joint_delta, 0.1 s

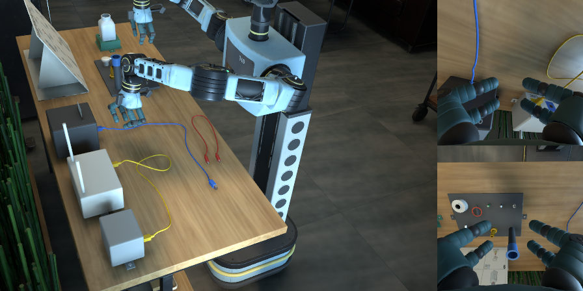R joints 106 89 -76 122 107 -115 -53, 336 -370 1040, 0 0 -100, 0 100 0, 54, tips 19 -35 118, 19 35 118, -19 35 118, -19 -36 118. L joints 109 3 -110 78 97 -79 3, 518 -19 919, 24 13 -96, -36 93 4, 31, tips 19 24 109, 19 -23 109, -19 -24 109, -19 23 109. Torso joints 625. Base. Camera 815 1183 1863, -37 -68 -64, -90 43 7

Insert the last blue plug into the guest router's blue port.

R500500500500500500500501t500500500i500500500m500500500r500500500 L509498489501516500509500t500500500i500500500m500500500r500500500 B500500500
